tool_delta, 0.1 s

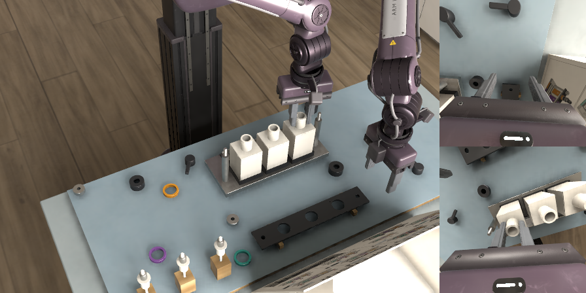R 178 943 930, 0 100 0, -98 0 -20, 25. L 351 1005 813, 0 100 0, 44 0 -90, 66. Base. Camera 1933, 0 74 67, 100 1 0

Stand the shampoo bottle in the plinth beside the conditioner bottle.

R500500509500500500489 L500500500
